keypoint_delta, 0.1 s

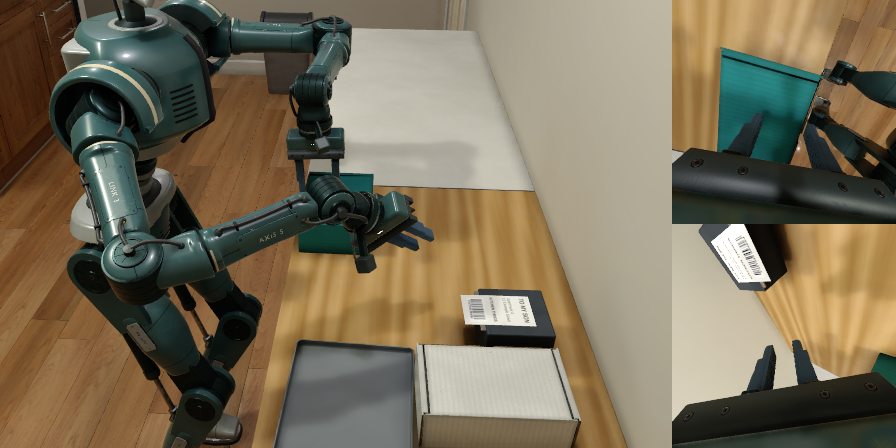R 145 657 975, 73 58 36, -67 71 21, 24. L -32 694 1221, 5 100 0, -100 5 4, 57. Base. Camera 1673, 0 54 84, 100 0 0

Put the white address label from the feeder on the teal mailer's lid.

R495516479525471454539484448 L510478538557500499485497502 B500500500
